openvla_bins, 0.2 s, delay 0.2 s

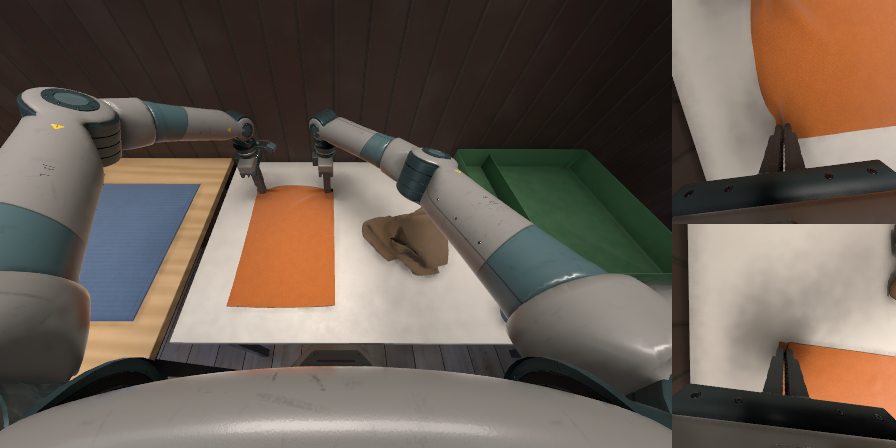R -33 -135 858, 0 58 82, 1 82 -58, 4. L -282 -133 857, 0 57 82, 1 82 -57, 4. Base. Head 0 54. Camera 638, 0 -58 -82

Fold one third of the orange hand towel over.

129 126 121 132 127 129 0 128 125 120 130 128 128 0 128 128 128 128 128
